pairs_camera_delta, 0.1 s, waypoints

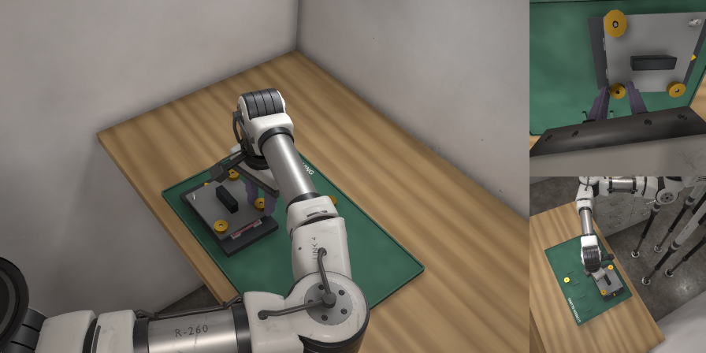R -7 49 1004, -1 68 73, -74 -50 46, 32. Base. Camera 819, 1 -68 -73

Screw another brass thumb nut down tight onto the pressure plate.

position x=+0 y=+0 z=+0 rotation rx=+0.1 ry=-15.0 rz=-16.1 grip=-20 | base forward=+0 left=+0 turn_left=+0.0
